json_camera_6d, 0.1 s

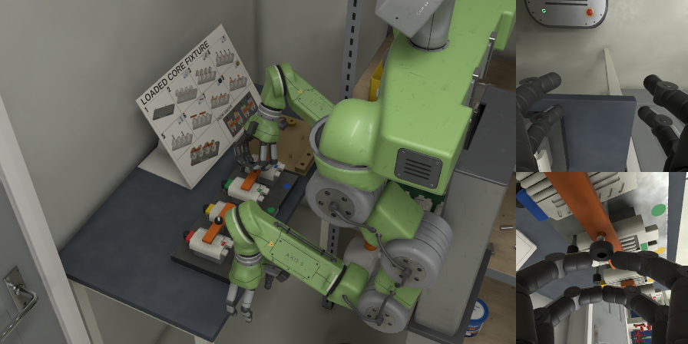R -24 -14 1775, -32 86 39, 68 50 -53, 15, tips 19 -15 131, 18 16 131, -18 6 131, -18 -6 131. L -16 281 1499, 2 72 70, -45 63 -63, 80, tips 19 48 146, 18 -48 146, -18 -48 146, -18 48 147. Base. Camera 1355, -2 -71 -70
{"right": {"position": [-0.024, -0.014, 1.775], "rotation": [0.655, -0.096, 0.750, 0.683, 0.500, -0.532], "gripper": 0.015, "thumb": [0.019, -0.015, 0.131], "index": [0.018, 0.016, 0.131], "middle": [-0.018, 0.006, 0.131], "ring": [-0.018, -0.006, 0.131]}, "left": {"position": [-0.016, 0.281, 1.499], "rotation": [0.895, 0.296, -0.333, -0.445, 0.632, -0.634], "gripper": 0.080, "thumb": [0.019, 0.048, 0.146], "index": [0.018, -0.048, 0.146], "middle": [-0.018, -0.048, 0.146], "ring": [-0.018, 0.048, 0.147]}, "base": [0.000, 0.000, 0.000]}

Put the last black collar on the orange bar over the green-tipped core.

{"right": {"position": [-0.024, -0.009, 1.779], "rotation": [0.656, -0.095, 0.748, 0.682, 0.500, -0.534], "gripper": 0.000, "thumb": [0.019, -0.012, 0.129], "index": [0.018, 0.012, 0.130], "middle": [-0.018, 0.001, 0.129], "ring": [-0.018, -0.002, 0.129]}, "left": {"position": [-0.016, 0.281, 1.499], "rotation": [0.895, 0.296, -0.333, -0.445, 0.632, -0.634], "gripper": 0.080, "thumb": [0.019, 0.048, 0.146], "index": [0.018, -0.049, 0.146], "middle": [-0.018, -0.049, 0.146], "ring": [-0.018, 0.048, 0.147]}, "base": [0.000, 0.000, 0.000]}
